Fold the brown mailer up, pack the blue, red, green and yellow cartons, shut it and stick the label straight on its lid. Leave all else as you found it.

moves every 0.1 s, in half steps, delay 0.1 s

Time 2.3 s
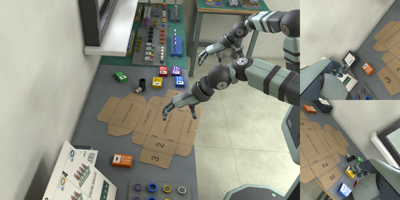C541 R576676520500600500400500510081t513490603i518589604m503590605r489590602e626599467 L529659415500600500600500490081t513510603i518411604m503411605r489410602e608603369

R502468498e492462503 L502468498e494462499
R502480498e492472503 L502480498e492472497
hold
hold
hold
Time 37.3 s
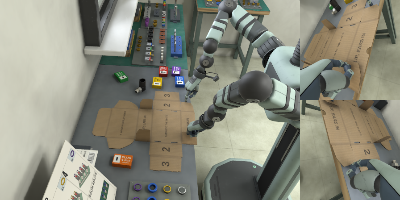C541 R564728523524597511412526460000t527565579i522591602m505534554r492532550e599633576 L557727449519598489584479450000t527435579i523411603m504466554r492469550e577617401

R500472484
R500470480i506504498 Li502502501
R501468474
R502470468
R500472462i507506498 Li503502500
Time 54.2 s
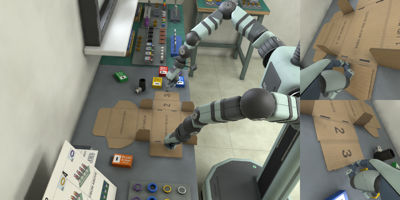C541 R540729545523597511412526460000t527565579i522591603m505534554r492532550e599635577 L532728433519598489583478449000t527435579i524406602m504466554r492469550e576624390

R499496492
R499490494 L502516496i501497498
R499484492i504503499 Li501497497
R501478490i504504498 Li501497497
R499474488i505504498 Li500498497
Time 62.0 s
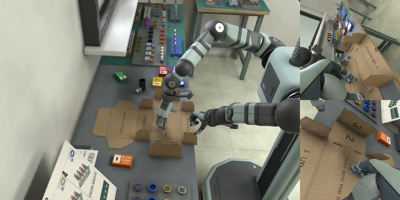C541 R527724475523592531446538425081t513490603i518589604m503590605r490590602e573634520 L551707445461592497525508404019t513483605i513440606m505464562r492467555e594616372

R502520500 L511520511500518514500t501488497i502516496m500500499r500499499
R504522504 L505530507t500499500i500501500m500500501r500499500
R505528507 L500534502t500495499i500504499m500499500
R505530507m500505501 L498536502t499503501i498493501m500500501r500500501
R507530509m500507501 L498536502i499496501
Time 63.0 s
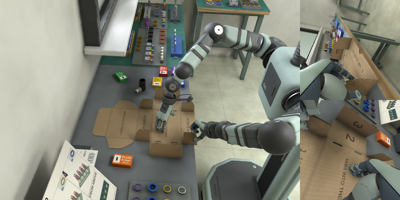C541 R526727473519594527444533424081t513489603i518586605m504582605r490590602e572637520 L552722446453588502513509401014t512479604i513443606m505464563r492466556e585633369

Rm499517499
Ri499504498m499518499
Rm499520499 L498500502
Rm498521498 Lt500499500i500502500
Rm498522497 Lt500495500i500506500
Ri501502499m498523496
Ri501501500m498523496 Li500506500
Rm498524496 Lt500496500i501507500
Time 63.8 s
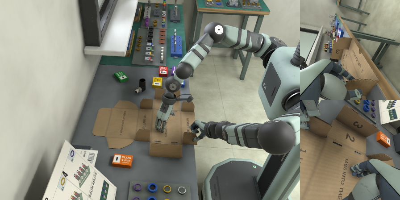C541 R526727473519594527444533424081t513489603i517588604m504583606r490590602e572637520 L552722447453588502513509401008t512476604i513447606m505464563r492466556e585633369

Rm498524495 Lt500496500i501506500
Rm497525495 Li501507499
Lt500496500i501506499
Rm497526494 Lt500496500
Lt500496500
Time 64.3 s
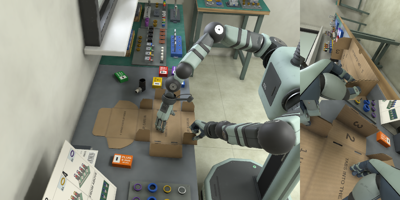C541 R526727474519594527444533424081t513489603i518589604m504584605r490590602e572637520 L552722447453588502513509401000t513471604i514456605m505464563r492466556e585633369

Rm497527494 Lt500496499i500503499
Rm497527493 Lt502482492i503519491m500500498r500500498
Lt505469482i507531479m500500497
Rm497527493 Lt506464477i509535473r500500497
Rm496528492 Lt506466478i508534473m500500497
Lt507465478i508534473m500500497r500500498
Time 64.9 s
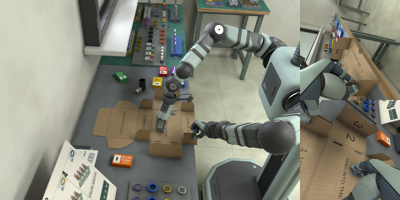C541 R526727474519594527444533424081t513489603i518589604m504585605r490590602e572637520 L552722447453588502513509401000t512467603i514459605m505464560r492466554e585633369

Rm496528492 Lt507466478r500500498
Lm500500497r500500498
Rm496528492
Lm500500497r500500498
hold
hold
L494502499t508466478m500499498r500499498
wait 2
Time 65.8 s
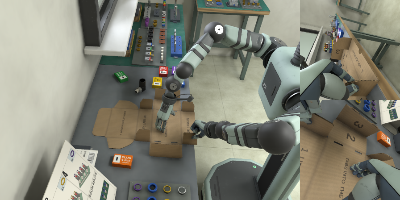C541 R526727474519594527444533424081t513489603i518589604m504586604r490590602e572637521 L552722447453588503513510401000t512467603i515459605m505463553r492465549e585633369

Rm496528492
L496502500r500499499
L492500497
L483498488501502494500
L474494483499502490500
L469494488499500488500
L466494496498500486500
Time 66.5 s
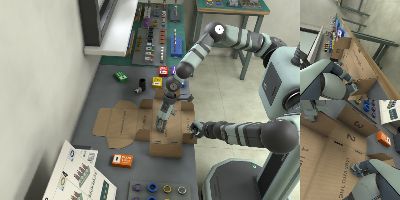C541 R527727474519594528444533424081t513489603i518589604m503587604r490590602e572637521 L551721445456590503512509401000t513467603i515459605m505463553r492464547e587632369

L462494498498500484500
Rm496526493 L460494499498500482500
L458496499496498481500
Rm497526493 L456500501496498479500
L454502501498500480500
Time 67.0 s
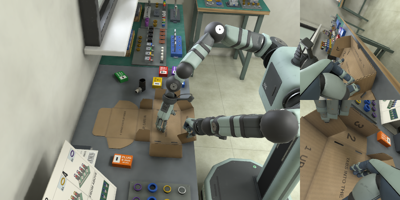C541 R527727474519594528444533424081t513489603i518589604m503587604r490590602e572637520 L545718445471596502513506401000t514468604i515459604m505463553r492464547e585627374

L456506499498500480500
Rm497525493 L458510499498500480500
Rm497525494 L460512501496500479500
L460514499496500479500
L464518500498498480500
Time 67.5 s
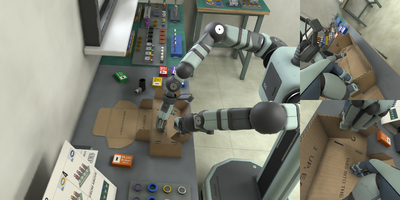C541 R527727474519594528444533424081t513489603i518589604m503587604r490590602e572637521 L536718446490599501514502401000t514468604i515459604m505463553r492464547e580627381

L468520500498498482500
Rm497525494 L472520499498500482500
L478520499498500484500
L482518500500500486500
L486518498499500490500
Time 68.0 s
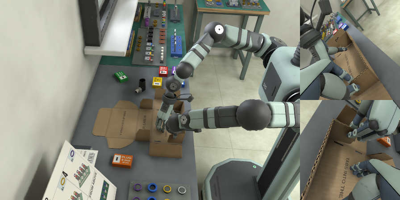C541 R527727474519594527444533424081t513489603i518589604m504586604r490590602e572637521 L530721446507600499514498401000t513468604i515459604m505463553r492464547e574632387

L488516499499500494500t506464477i508533474
hold
hold
hold
R507494507507504493500m497525494
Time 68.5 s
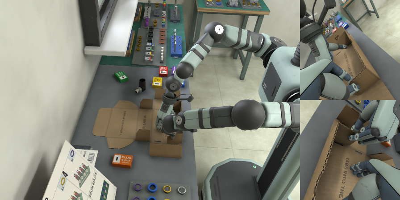C541 R526727474519594527444533424081t513489603i518589604m504586604r490590602e572637521 L529722446512599499514497401000t513468604i515459604m505463553r492464547e572634390

R513460512507508493500
R523442511505518493500m498513496
R539442509502530496500m502487504
R551466508502542498500m502482506
R554492506502546498500m502483505
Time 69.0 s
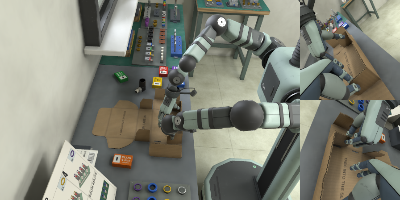C541 R531717476526593527436537433081t513489603i518589604m501607600r490590602e575628524 L528722446513599499514497401000t514468604i515459604m505463553r492464547e573633389

R538520504500534500500m501491502
R518540502500518500500
R506548503500508498500
R500542500
R498532500
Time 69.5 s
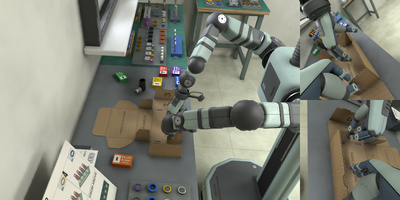C541 R540722477532593520421538452081t513490603i518589604m503590605r490590602e575629526 L529722446513599499514497401000t514468604i515459604m505463553r492464547e573633389

R498526500e490526501
R500526502
R502530504
R505528507m500506501
R507528507m500509501
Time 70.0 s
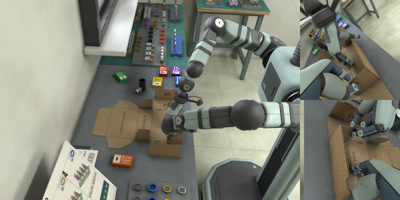C541 R538727476530594518420535451081t513489603i518588605m503583605r490590602e574633526 L529722446512599499514497401000t513468604i515459604m505463553r492464547e572633389

Rm500510500
Rm500512500
Ri500503499m500514500
Rm500515500 L498502500
Ri500504499m500516500
Rm500518499
Rt499502501m500520499
Ri500503499m500521498
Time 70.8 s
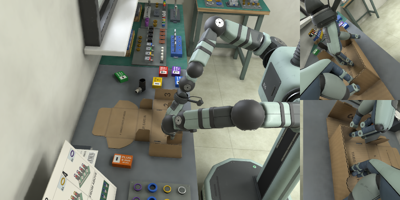C541 R538727476528594518419533451081t513488603i518589604m504582605r490590602e574633527 L529722446512599499514497401000t513468604i515459604m505463553r492464547e572634390

Rm500523498 L498502500
Ri500501500m500523497
Rt500503501i500499500m500524496
Ri500498501 Lt506465477
Rm499526494 L498502500t506466477i508532474
Lt506465477i508532475
Rm499527493 Lt506466477i508531475
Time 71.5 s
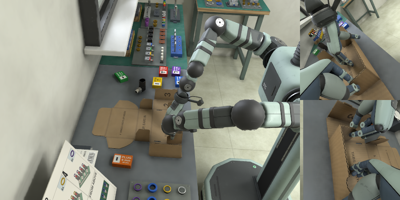C541 R538727476528594518419533451081t513490603i518590604m504583606r490590602e574633527 L529722446512599499514497401000t513468604i515459604m505463553r492464547e572634390

Rm499528493
Rt499501500m499528493 Lt503478489i505520488
Rm499528493 Lt500498499i501502499
Rt499500500m499529492 Lt500502500i500498501
Lt500502500i500498501
Li500498500
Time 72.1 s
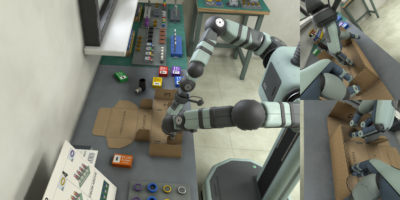C541 R538727476528594518419533451081t513491604i518589604m503584605r490590602e574633527 L529722446512599499514497401000t513470604i515458605m505463553r492464547e572634390

Rm499530491 Lt500501500
Lt500504500i500496499
Rm499530491 Li499493500m500500502r500501503
Li498493501m500501506r500501504
Rm500530491 Lt499500501i498494501m500501505r500501504
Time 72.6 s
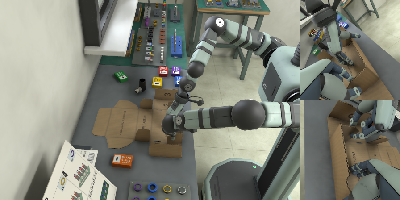C541 R539727476528594518419533451081t513489603i518589604m503585604r490590602e574633527 L529722446512599499514497401004t513474603i514452604m505463554r492464548e572634390

Lm500502505r500501505
Lm500501503r500501504
Rm499530491 Lt500499500m500501503r500501504
Lm500500502
hold
Lm500499501
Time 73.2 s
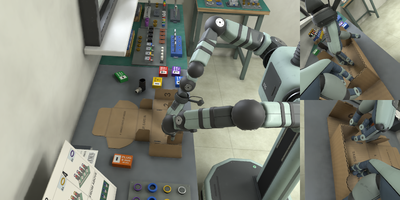C541 R539727476528594518419534451081t513489603i518589604m503585604r490590602e574633527 L529722446512599499514497401004t512473604i513448605m505465561r492466555e572634390

Lm500499501
hold
Lm500499501
hold
Rt500502500m500531491
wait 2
Rt499501500 L496474500t500501500i500498500
L492446499t500505500i500495500
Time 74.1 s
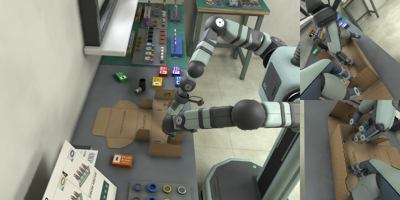C541 R539727476528594518419533451081t514491603i518589604m504585604r490590602e574633527 L529722446512599499514497401005t512473604i513448605m505463562r492466555e572634390

L471438503501504508500t500506500i500494500
Rt498502500 L445448506502506518500
Ri499500500m499531490 L418468511501508528500
Rt498502500 L402486511502510534500
Rt498502500 L396500512502512536500
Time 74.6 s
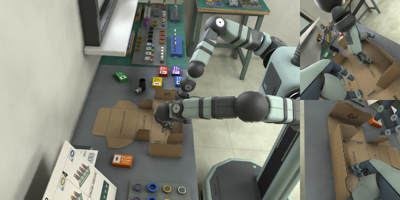C541 R539727476528594518419533451081t513492603i518589604m503586604r490590602e574633527 L515708447496600499510500400014t512479604i513442605m505463562r492466555e573628392

L402506511502510534500
L431522508501506524500
Rt499501500 L463538504501504512500
L486546500502502504500
Ri501500500 L494548499
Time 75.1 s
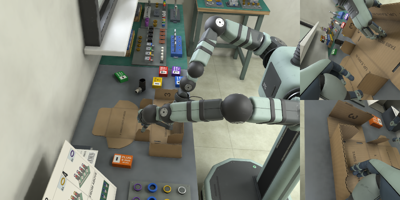C541 R539727476528594518419533451081t513493603i517589604m503586604r490590602e574633527 L497713449475597501502502400014t512479604i513442605m505463562r492466555e568638400

Rm500530491 L498548500
L498544500
L496528500
L498512500
hold
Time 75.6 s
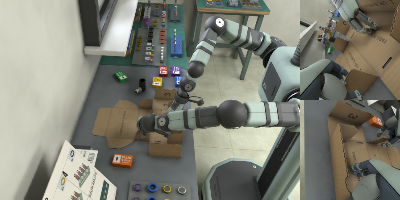C541 R539727476528594518419533451081t513493603i518589604m504585604r490590602e574633527 L497722449475597502502503400014t512479604i513442605m505463562r492466555e566645401

hold
hold
hold
Rt498501500
hold
Rm499530492 Lm499500501
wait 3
Ri500501500
hold
hold
Rm499529492
Lm501501500
hold
hold
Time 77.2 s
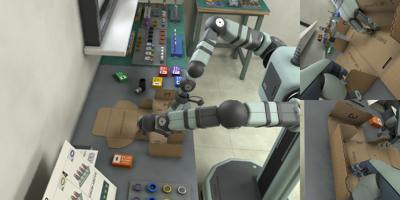C541 R539727476528594518419533451081t513494603i518589604m503586604r490590602e574633527 L497722449475597502502503400014t512479604i513442605m505464563r492466555e566645401

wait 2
Lm500499499
Rt499501500
Li500501500
Rm500529492
Rt499500500 Lt501496500i500504500m500500501
Li500505500
Lt500496500i500505500
Lt500497500i500505500
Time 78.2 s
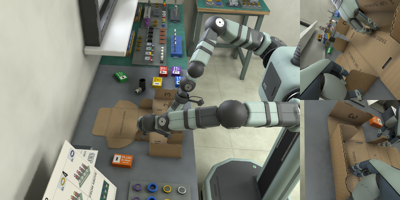C541 R539727476528594518419533451081t513493603i518589604m503586604r490590602e574633527 L497722449475597502502503400010t513477604i513445605m506463562r492466555e566645401

Lt499497500i500505500
Lt500497500i501505500
Rm500528493 Lt500497500i501505500
Lt500496500i501506500
Li500500499
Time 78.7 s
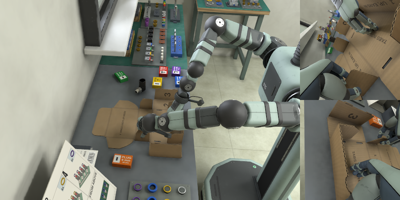C541 R539727476528594518419533451081t513493603i518589604m503586604r490590602e574633527 L497722449475597502502503400003t513473604i514451606m506463562r492466555e566645401

Ri499500500 Lt500496500i500499499
Lt500496500
Lt500496500
Lt500496500i499499500
Lt500496500i499499500
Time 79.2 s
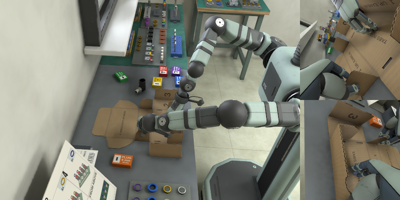C541 R539727476528594518419533451081t513493603i517589604m503585604r490590602e574633527 L497722449475597502502503400000t513467604i514451605m506463562r492466555e566645401

Lt501494498i501506498m500500499
Lt502482491i503518492m500500497r500500498
Lt504474485i506526486
Lt503476486i503525486m500500497r500500497
Lt503474484i501527483m500500497
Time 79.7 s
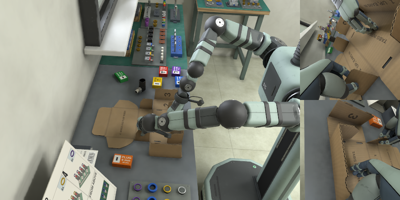C541 R539727476528594518419533451081t513493603i517589604m503585604r490590602e574633527 L497722449474597502502503400000t514462603i519453605m506463560r492466554e566645401

Lr500500498
Ri500501500 Lt506475485m500500497r500500498
Lr500500498
hold
Lm500500498r500500498
hold
Ri501501499 L496500500
Lm500499498r500499498
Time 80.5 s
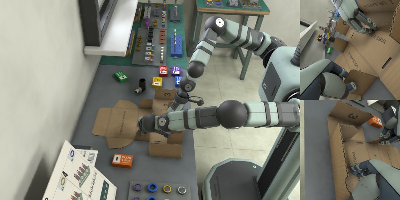C541 R539727476528594518419533451081t513493603i517589604m504585604r490590602e574633527 L497722449475597502502503400000t512462603i514453604m506463555r492466549e566645401

Lt506473483i506529482
Rm499528493 Lt507470480i507531479
Ri500503499 Lt507469478i507533477r500499499
hold
Ri500504498 L498496498r500499499
L503490490500500502500
L508484485
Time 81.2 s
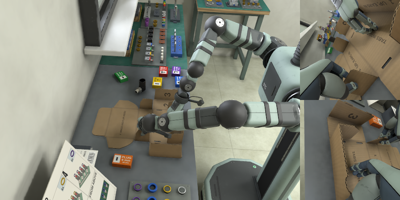C541 R539727476528594518419533451081t513493603i518589604m503585604r490590602e574633527 L497722449475597502502503400000t512462602i514454604m506462553r492464547e566645401

L514484487500500502500
L517486494500500504500
Ri500504498 L522486499
L526486499500500502500e513478475
Ri500505498 L530488497500500502500e515478474
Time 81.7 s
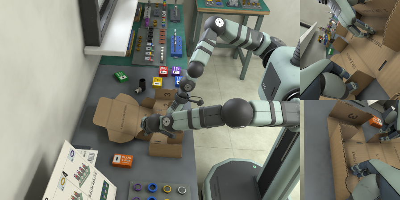C541 R538727476528594518419533451080t513493603i518588605m504585604r490590602e574633527 L501720447472596502502502400000t512463603i514454604m506462553r492464547e568639397

L532490498500502504500
L534492498502502504500
L534496498502500504500
L534500498501500506500t509469479
L536502498501502508500
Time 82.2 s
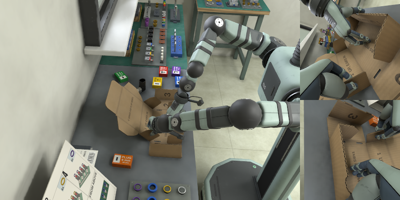C541 R538727476528594518419534451081t513493603i518590604m504584604r490590602e574633527 L508719446467594502502503400000t512462603i514454604m506462553r492464547e572634391

Rm499529492 L536506498501502508500
L534510500501502508500
L530512499501502508500
Ri500502499 L528514499499502508500
Rm498530492 L526516501499500506500
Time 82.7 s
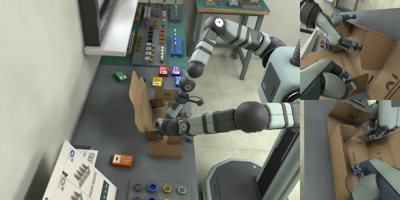C541 R539727476528594518419534451081t513493603i518590604m504584604r490590602e574633527 L514721446458591503502504400000t512462603i514454604m506462553r492464547e574632386

L522516501500500504500
Ri500502499 L518516500
L516514500500502500500
hold
Ri500502499
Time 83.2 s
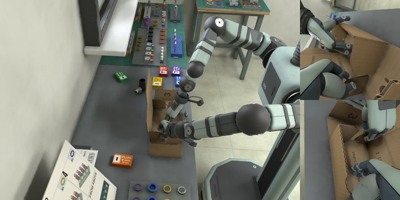C541 R539727476528594518420534451081t513493603i518589604m504585604r490590602e574633527 L517723446452588503502504400000t512462603i514454604m506462553r492464547e575633384

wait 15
Ri501503498
hold
hold
Ri500503498 Lt510469479i508532476
Ri500503498
Ri500504498
Rm498531492
Ri500504497
hold
Ri501505497
Rm498531491
hold
hold
hold
Ri500504497 L516516504491506509500
L519524508483510524500
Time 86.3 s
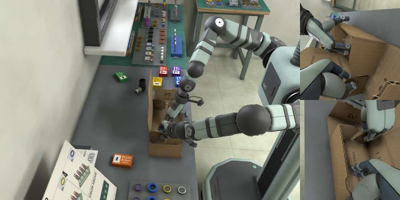C541 R539727476528594518420534451081t513493603i518591604m503585604r490590602e574633527 L517723446452587503502504400000t512463603i514454604m506462553r492464547e575633384

L517524506486508531500
L514518502494502532500
L512518499500500532500
L512518499501502530500
L512518499501502526500
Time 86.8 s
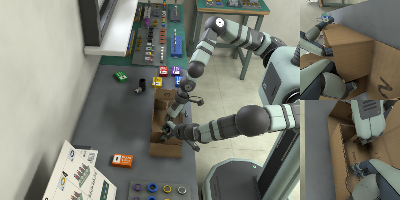C541 R539727476528594518420534451081t513493603i518591603m503585604r490590602e574633527 L518725447428570499498497400000t514463603i514454604m506462553r492464547e574636384

Rm499530492 L510518499500500520500
Rm499529492 L510516499500500516500
L510516499501502512500
Ri500503498 L508516499499502506500
hold
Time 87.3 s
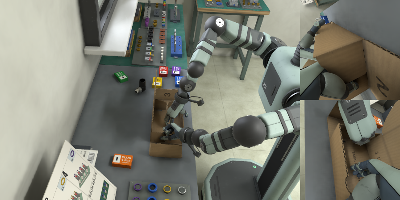C541 R539727476528594518419534451081t513493603i518591603m503585604r490590602e574633527 L518725447416554500499498400000t514463603i514454604m506462553r492464547e573643382

hold
hold
Ri501503498 L508516499498502502500
Rm499529493 L508516499499502506500
hold
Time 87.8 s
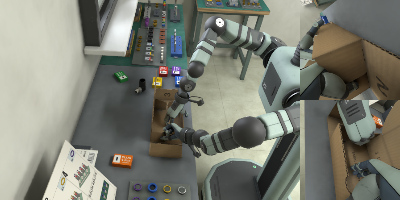C541 R539727476528594518419534451081t513493603i518591603m503585604r490590602e574633527 L518725447414551500499498400000t514463603i514454604m506462553r492464547e573643382

Ri500503498
Ri500503498
Ri500503498
Ri500503498m498529493
Ri500503498
Ri500504498
hold
Ri500503498 Lt507469480i508532477
Ri500499500m499529492
hold
R503514506t499507502i500497501m500505500r500497500
R506480505t499506502i500495501m500495501r500493500
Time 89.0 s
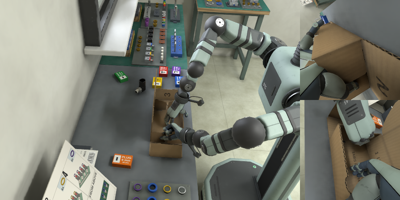C541 R539727476528594518419533451081t513493603i518588605m503585604r490590602e574633527 L518725447414551500499498400000t514463603i514454604m506462553r492464547e573644382

R505446509503496492500i500493500m500488501r500490500
R504420517496490498500t500501501i500492500r500489500 L508516497498500504500
R504424535491480505500t500499500i500494499m500489500r500489500
R496452556485470510500i500494499m500491500r500489500 L508516497
R488476571479460512500t500498500i500492500m500490500r500489500
